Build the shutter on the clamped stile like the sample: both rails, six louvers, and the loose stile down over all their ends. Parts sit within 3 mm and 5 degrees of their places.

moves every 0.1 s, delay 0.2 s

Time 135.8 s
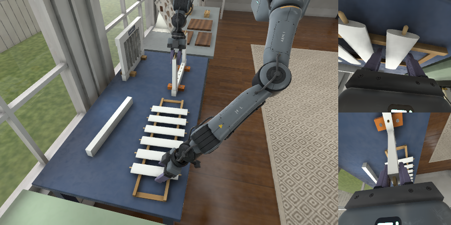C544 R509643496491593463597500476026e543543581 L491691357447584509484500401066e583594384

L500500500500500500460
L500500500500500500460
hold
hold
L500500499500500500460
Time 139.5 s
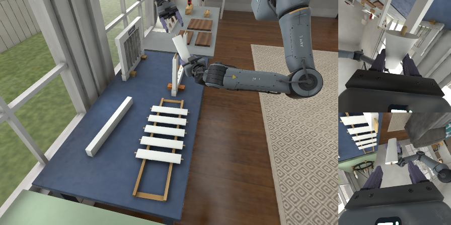C544 R508595501537549421592472526070e548539601 L523623476474514596409529471046e613602390

R500500500
hold
hold
R503504492
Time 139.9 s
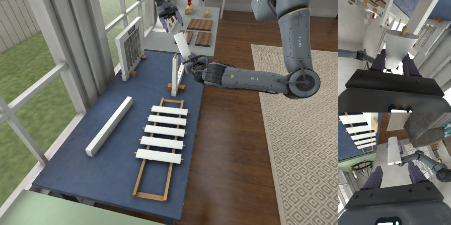C544 R508595501538548421592472527070e548539601 L523622477475512596408528473046e613603390

R506509484
R510514475500499499500e496508486
R512516470e494509484
R511514474 Le499498498
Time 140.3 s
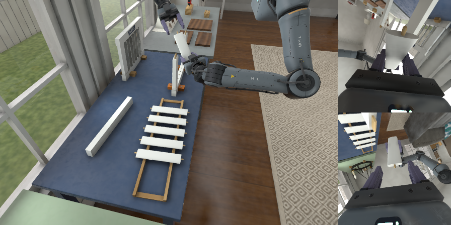C544 R510598495539548421592472528070e547542597 L523622478475512596408528472046e613603390

R508510483
R504505492
R501502498
hold
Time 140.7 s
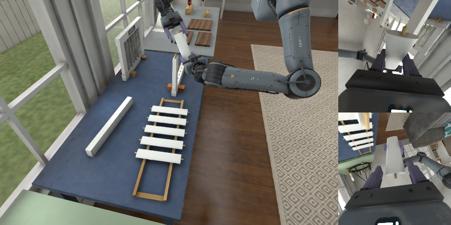C544 R514603487539548422592471528070e546545593 L523622477475512596408528472046e613602390

R500500500500500500460
R500500500500500500460
R500500500500500500460
hold
R500500500500500500460
